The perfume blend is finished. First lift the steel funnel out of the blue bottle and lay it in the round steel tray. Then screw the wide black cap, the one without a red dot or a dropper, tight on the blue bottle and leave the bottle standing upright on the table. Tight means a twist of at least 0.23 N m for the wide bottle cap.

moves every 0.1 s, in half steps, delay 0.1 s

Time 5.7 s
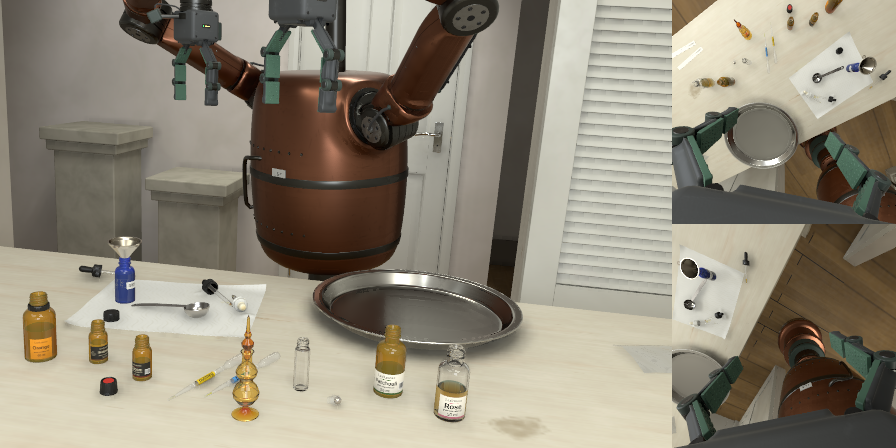C514 R425525601500600500441500581138e381480673 L483518500500600500441500581138e551469555

hold
L495504504499500502500
L486510508497500505460
R501500502 L470526517493500510460
L452540527488500516460
L432556537483500522460
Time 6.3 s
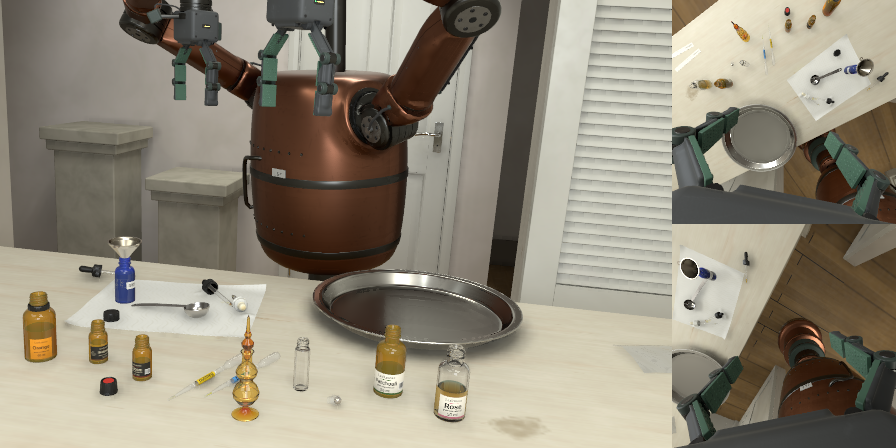C514 R425525601500600500441500581138e381480673 L480521501496600497441500581131e555471554

L415568546479500529460
L406576550478500531466
L403578553477500534500
L403578553477500534500
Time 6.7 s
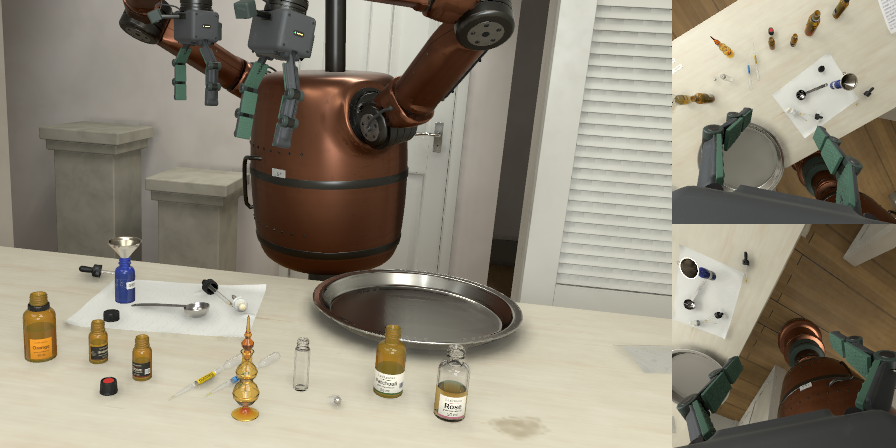C514 R426525601500600500441500581138e381480673 L466532508482597485441501581096e561477552

L401576554477502536500
L401578554477502536500
L403578552477502536500
L406576550477502534500e468494491
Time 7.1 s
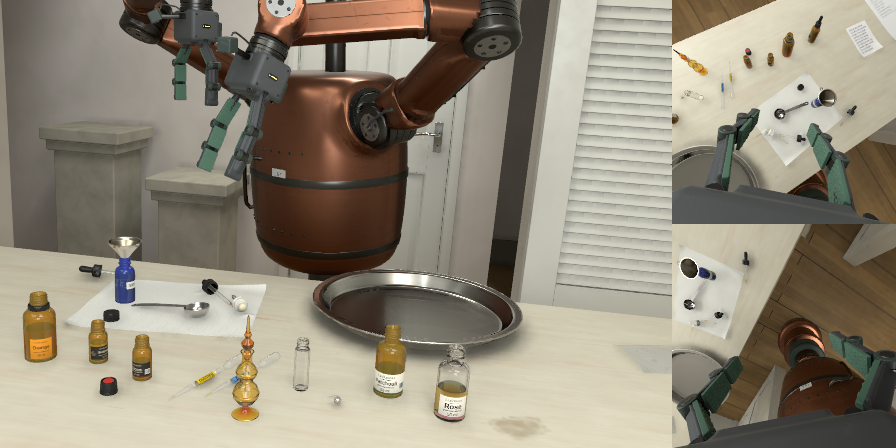C514 R426525601500600500441500581138e381480673 L449546517464589472440501580085e561479551

L409572552479502533500e453490489
L413568553480502531500e439496483
L420566548482504530500e431506477
L429558544485504527500
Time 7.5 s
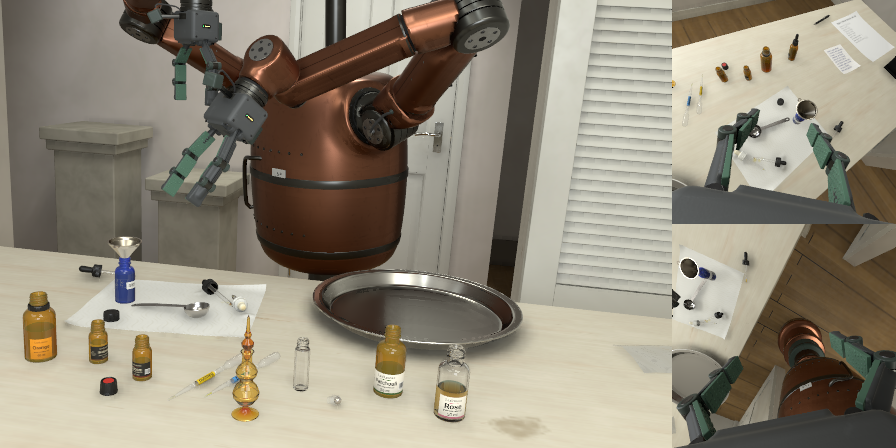C514 R426525601500600500441500581138e381480673 L436557524451578461440502580085e553476550

L448546534490504522500
L466528525494504514500
L483514511
hold
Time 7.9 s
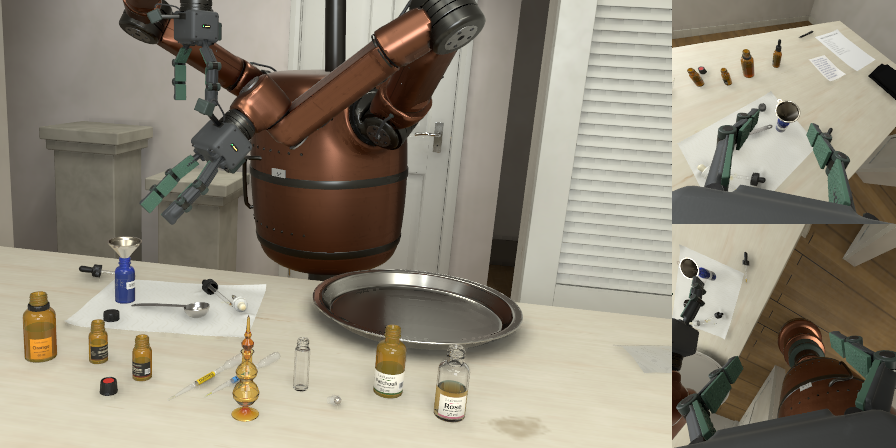C514 R425525601500600500441500581138e381480673 L425566530441568456441500581085e541478546

hold
hold
hold
L490508495498500501489
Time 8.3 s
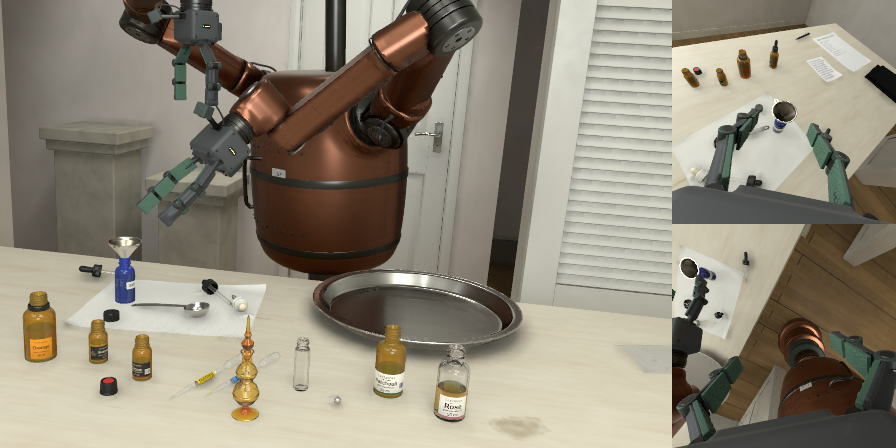C514 R426525601500600500441500581138e381480673 L425566530440567457441500581085e542479546

L482520489
L467536479
L454550472
L451554468
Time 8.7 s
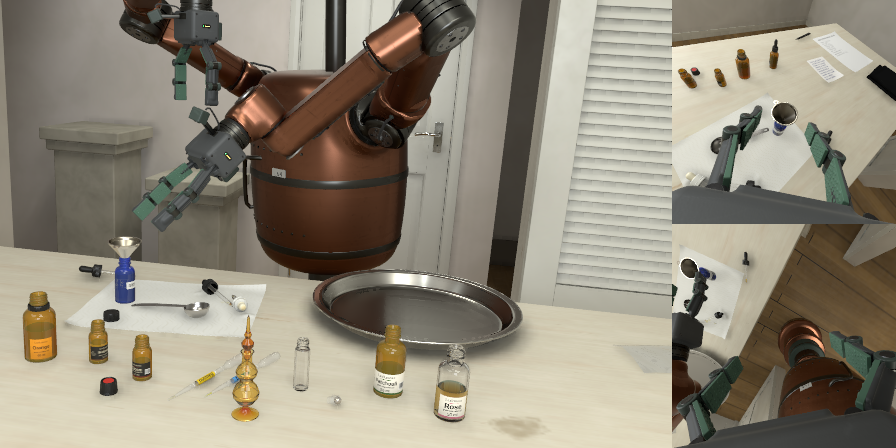C514 R426525601500600500441500581138e381480673 L421570528440567456441501581074e534479544

L456550471
L469536478
L480522487
hold
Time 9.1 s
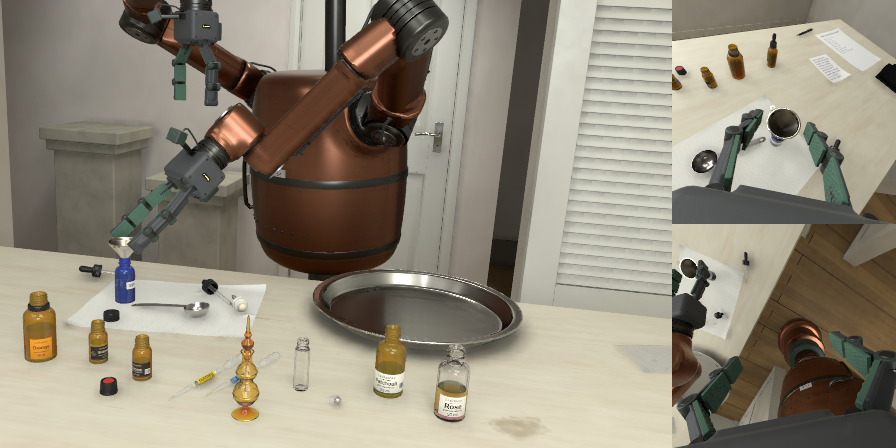C514 R425525601500600500441500581138e381480673 L414578523440567456441501581074e525482543

hold
L500500500
L500500500500500500460
L500500500500500500460
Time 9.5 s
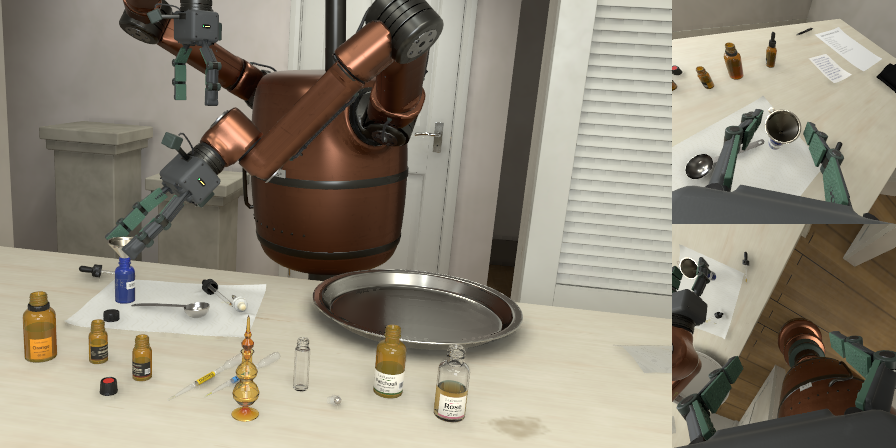C514 R426525601500600500441500581138e381480673 L413579523440567456441501581073e525483543

L500500500500500500460
L500498500500500500460
L500498500500500500460
L500498500500500500490
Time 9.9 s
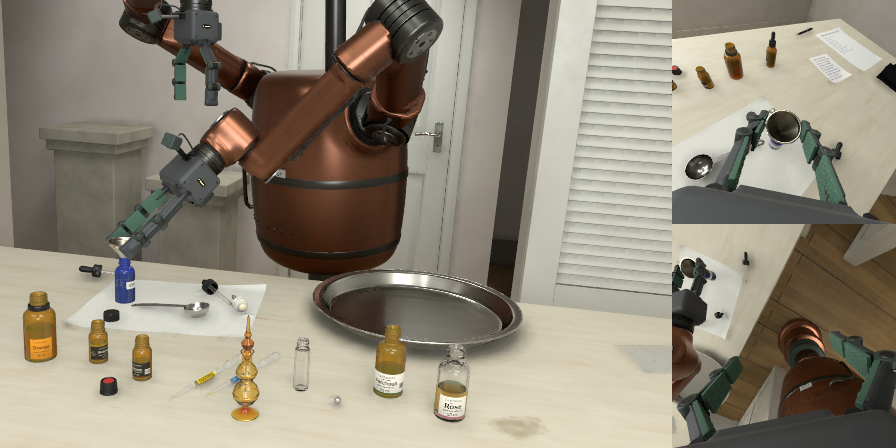C514 R425525601500600500441500581138e381480673 L413579523440567456441500581055e525483543

L501500502500500500490
L501500502500500500490
hold
hold
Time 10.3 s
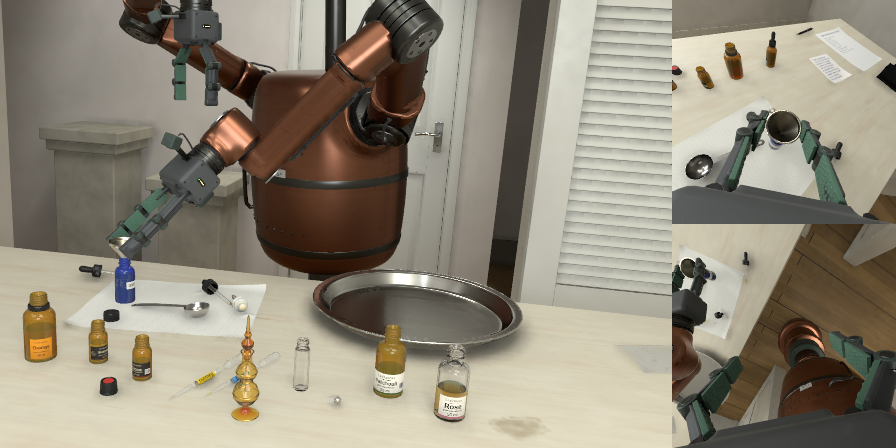C514 R425525601500600500441500581138e381480673 L413579523440567456441500581054e524483543

hold
hold
L500490500
L500480500
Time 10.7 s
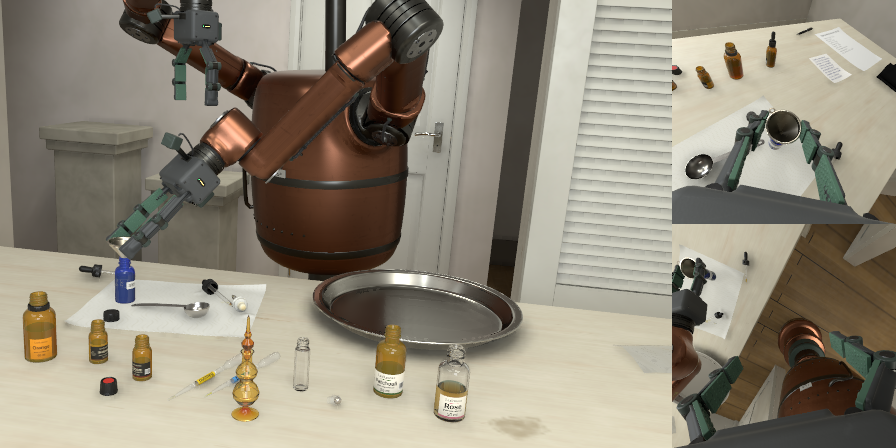C514 R425525601500600500441500581138e381480673 L413579523440567456441500581054e525483543

L501460502
L502444501
L511432501501500498500
L523432501505502494500e550468521
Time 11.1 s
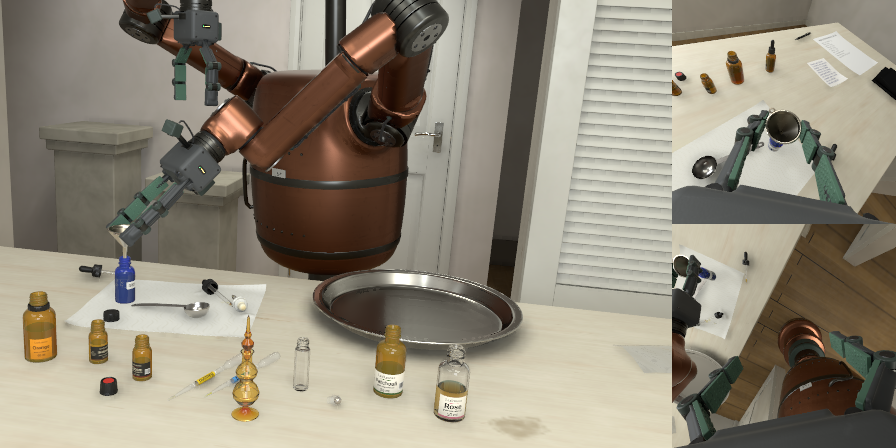C514 R425525601500600500441500581138e381480673 L414570523440567457442500581054e528478545

L552448501507504490500e572480517
L579470500511506482500e586486516
L604490501514510477500
L620504502517512472500
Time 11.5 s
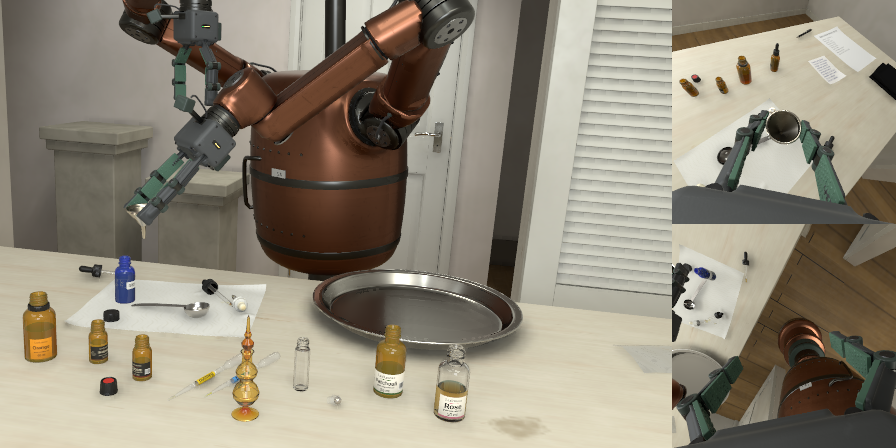C514 R426525601500600500441500581138e381480673 L425564522444574463445500583054e543475548

L624510505518512470500
L623512506518512470500e590516515
L606512506515510473500e576526509
L587510506512508476500e561536501
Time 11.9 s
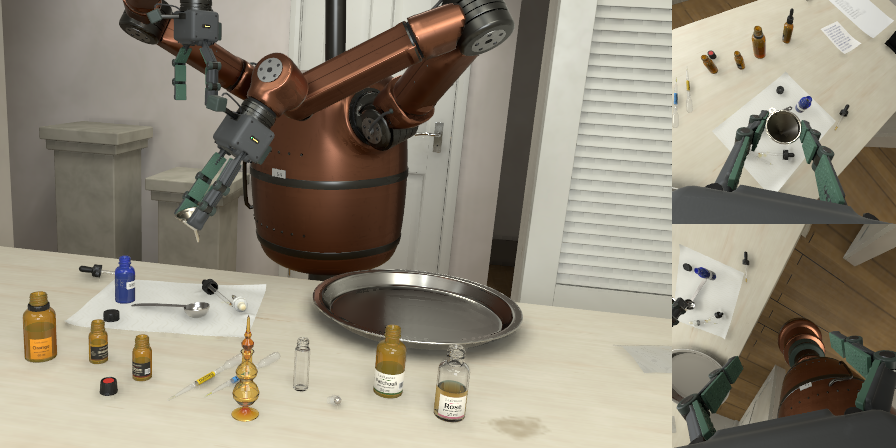C514 R426525601500600500441500581138e381480673 L446565523454585475451499587054e560479550

L572508504508506479500e552548493
L565506502509506481500e544542493
L578508502510508478500e531492520
L604510501511510474500e520438553
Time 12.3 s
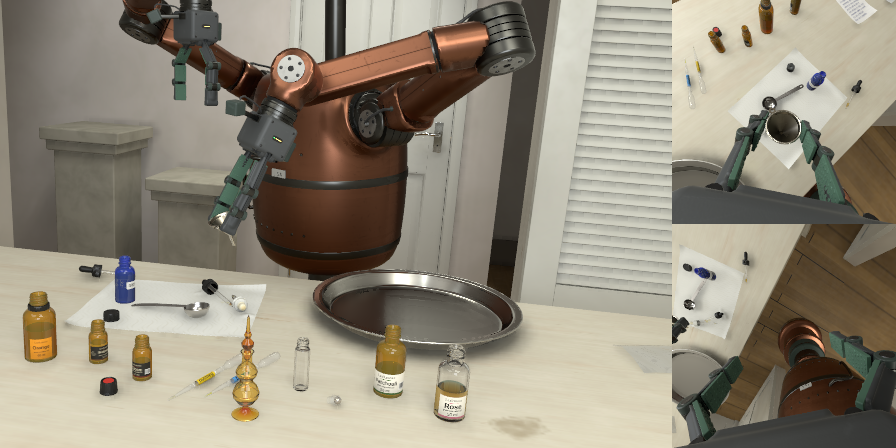C514 R425525601500600500441500581138e381480673 L456567524461590481455499589054e567486549

L627508500511512467500e515416571
L636508502513512467500
L638510503515512464500
L638512501515512464500
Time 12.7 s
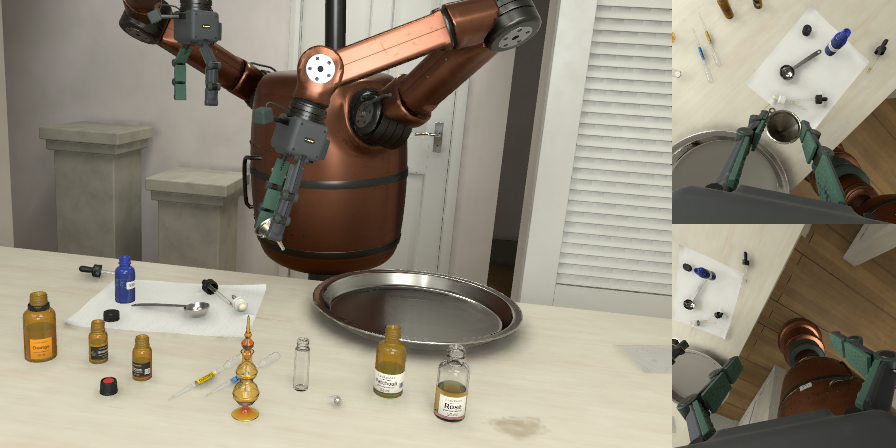C514 R425525601500600500441500581138e381480673 L479569524478597491462500593054e571473562

L636512502512514463500
L632512503512514463500
L626522503510514464500
L615538502511512466500
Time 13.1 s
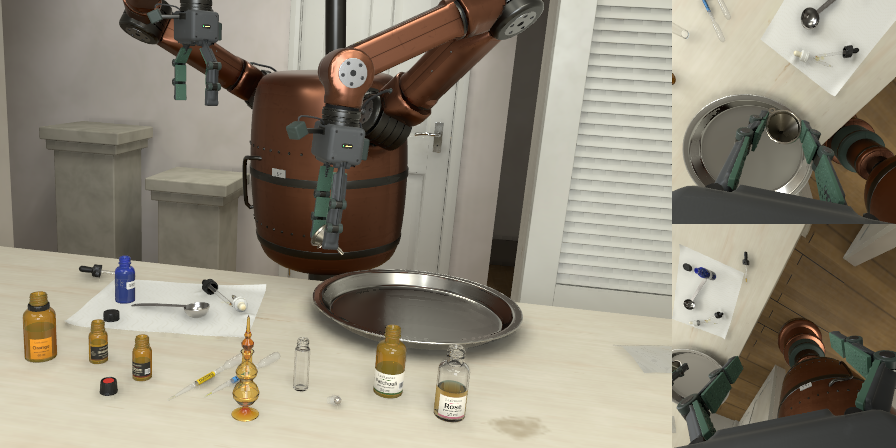C514 R426525601500600500441500581138e381480673 L499570524495600499469500595054e573469567

L600560500509512466500
L585578500507512467500
L573590501506512469500
L565592502505510474500
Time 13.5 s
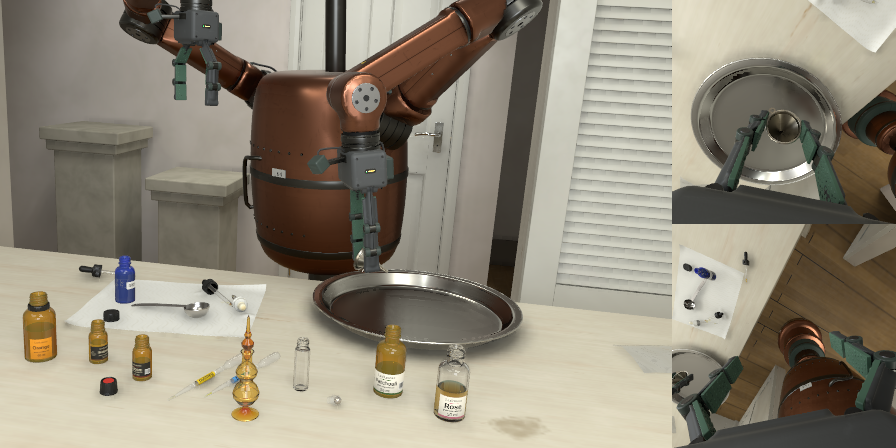C514 R425525601500600500441500581138e381480673 L517583524516599504477500597054e571471563

L552582501502508479500e483534455
L536564502502506485500e484526465
L521544500
L509526502
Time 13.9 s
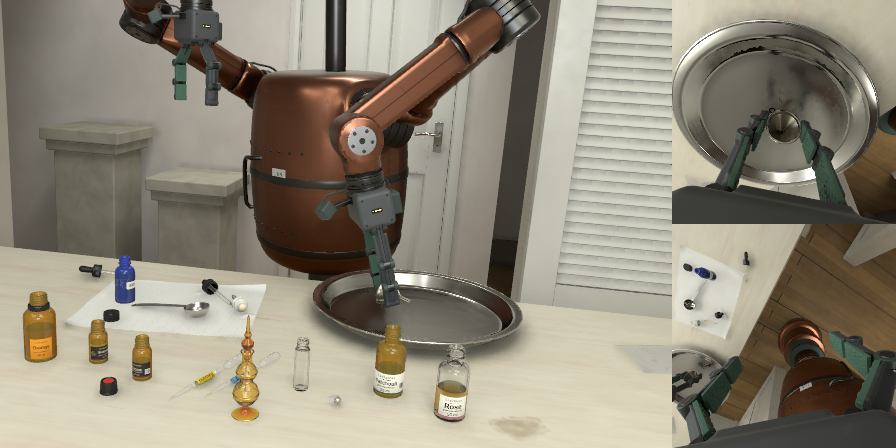C514 R426525601500600500441500581138e381480673 L525595524527596506481500598054e568476556

L502512499
hold
L500500500
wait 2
L501500502500500500520
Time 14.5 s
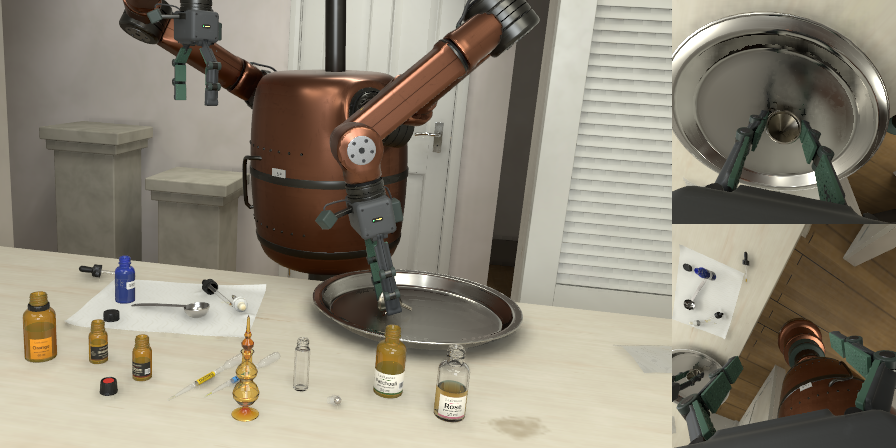C514 R425525601500600500441500581138e381480673 L525597524527596505481500598054e568477556

hold
hold
hold
L500498500
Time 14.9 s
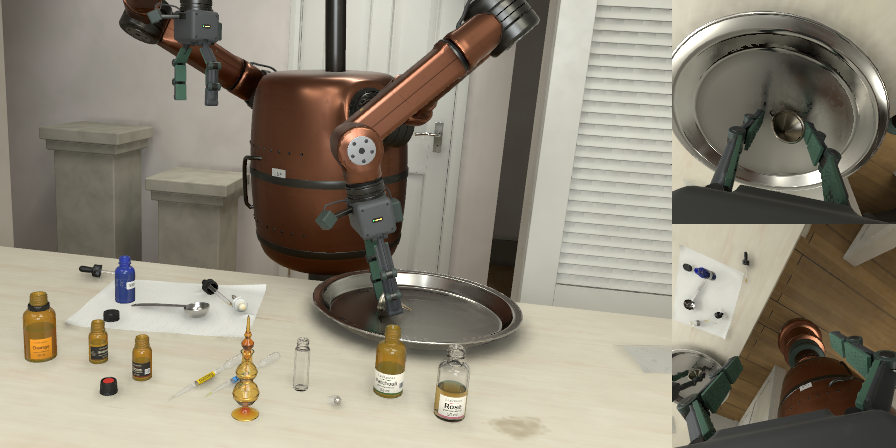C514 R426525601500600500441500581138e381480673 L525597524527596505481500598075e568477556

hold
hold
hold
L500494500
L498484501
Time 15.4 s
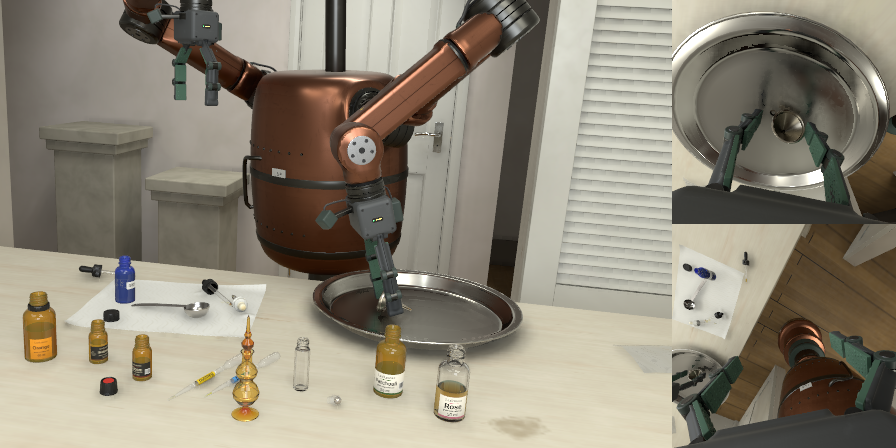C514 R426525601500600500441500581138e381480673 L525597524527596505481500598074e568477556

L496468499
L489448499500498500500
L476434497500494500472
L458430493499488502500
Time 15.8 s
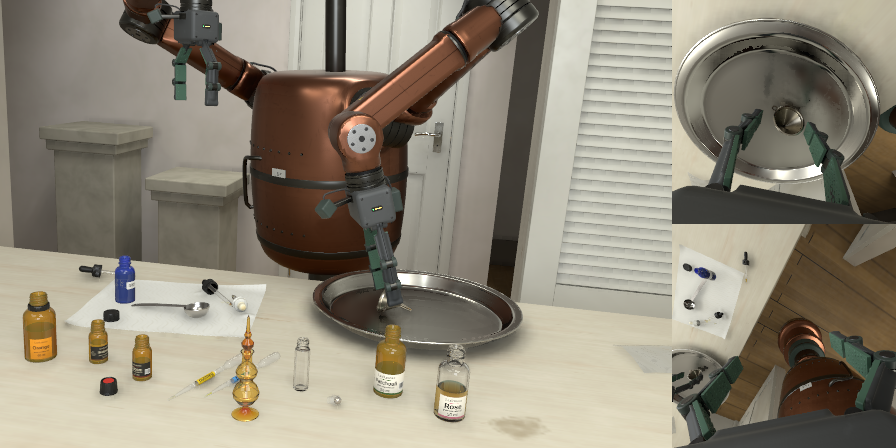C514 R426525601500600500441500581138e381480673 L523590524527596505480500598073e568474559

R499502496498500501460 L434440488499480504500
R499508490497498503460 L405456482498470507500
R499516482496496507460 L394472479498466507500
R498524473493494510460 L402482479498466507500
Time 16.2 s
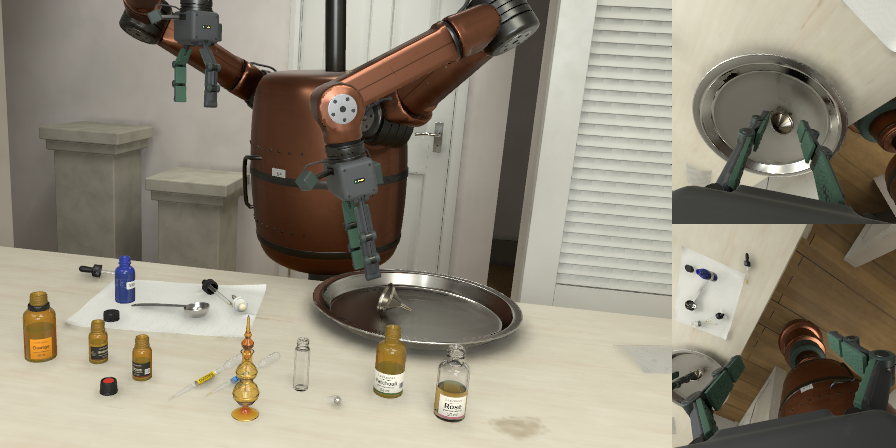C514 R425526600499600499440500580126e381480672 L509581521523597507466501594047e569482552

R499528467491492511460 L417488481498470507500e518688418
R498530465489490512460 L424490483498470507500e497688426
R496542451486488517460 L409490481496468507500
R493558435480484523460 L387488479496464507500e425638435
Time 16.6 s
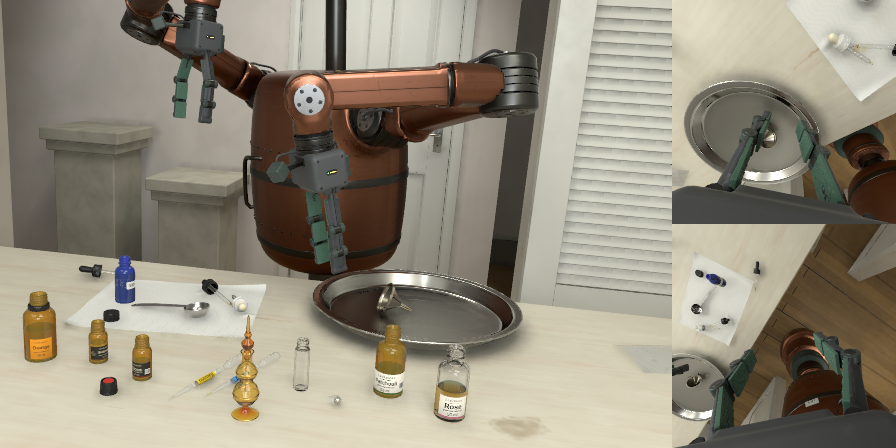C514 R425532593491599492436500577090e383481669 L495578518517598510449500586047e569513539

R493570421476482526466 L372488475494460508500e404590443
R494574416472480527500 L367484474494458508500e397540453
R494572416471480527500 L367482474492456509500e395510462
R494572416470478525500 L365480475490454509500e395502468
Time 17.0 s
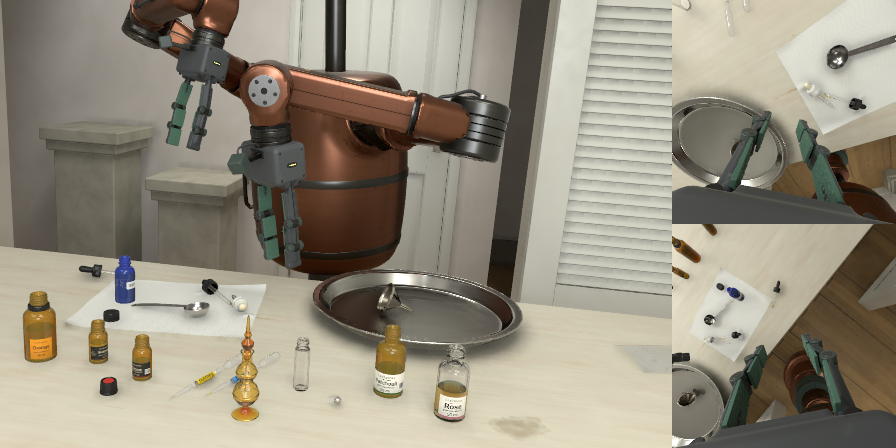C514 R424544579477595477428500569056e385484663 L473576513510599510429500571046e552524530

R496574414468478526500 L363482474490454507500e388502473
R495574412467478524500 L362482472490454507500e387500479
R497574411467478524500 L366484470490454507500e385502484
R496572414467480522500 L369484472488454508500e389492491
